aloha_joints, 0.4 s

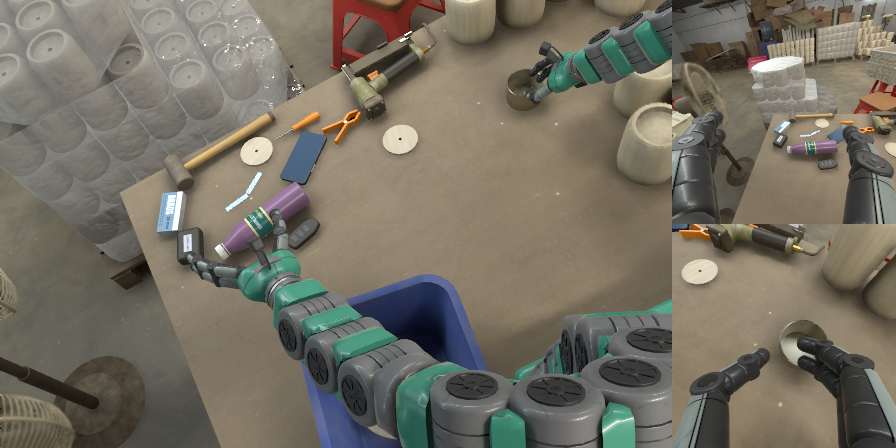R joints -18 11 26 29 40 -4 -17, 710 -80 115, 57 30 -76, 57 -81 11, 29, tips 0 -24 145, 12 22 146, -12 22 146. L joints 68 -1 21 35 89 7 -70, 444 612 455, 91 30 -29, 25 -95 -20, 126, tips 0 75 145, 12 -74 147, -12 -74 147. Camera -109 469 1332, 50 -1 -87, -36 -91 -20
[1.191, -0.011, 0.367, 0.610, 1.560, 0.114, -1.218, 1.00, 0.000, 0.075, 0.145, 0.012, -0.074, 0.147, -0.012, -0.074, 0.147, -0.312, 0.200, 0.455, 0.500, 0.698, -0.074, -0.291, 0.23, 0.000, -0.024, 0.145, 0.012, 0.022, 0.146, -0.012, 0.022, 0.146]

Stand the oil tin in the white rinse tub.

[1.191, -0.011, 0.367, 0.610, 1.560, 0.114, -1.218, 1.00, 0.000, 0.075, 0.145, 0.012, -0.074, 0.147, -0.012, -0.074, 0.147, -0.421, 0.232, 0.529, 0.468, 0.619, -0.073, -0.300, 0.16, 0.000, -0.016, 0.143, 0.012, 0.016, 0.145, -0.012, 0.016, 0.145]
